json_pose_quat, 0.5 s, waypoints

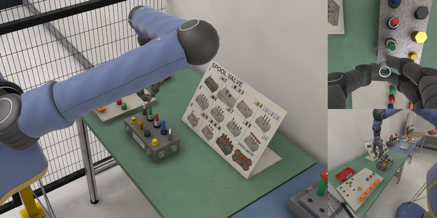R 656 -131 151, 1 1 -100, -99 12 -1, 10, tips 0 -16 176, 15 16 178, -15 16 178. Base. Camera -191 -1191 1174, 51 59 -63, 75 -66 0
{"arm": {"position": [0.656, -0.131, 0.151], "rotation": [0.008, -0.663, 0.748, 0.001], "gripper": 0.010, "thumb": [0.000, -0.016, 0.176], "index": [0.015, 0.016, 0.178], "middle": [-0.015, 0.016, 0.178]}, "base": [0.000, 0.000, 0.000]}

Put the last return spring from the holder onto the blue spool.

{"arm": {"position": [0.625, -0.263, 0.146], "rotation": [0.003, -0.663, 0.749, 0.001], "gripper": 0.000, "thumb": [0.000, -0.008, 0.172], "index": [0.015, 0.009, 0.176], "middle": [-0.015, 0.008, 0.175]}, "base": [0.000, 0.000, 0.001]}
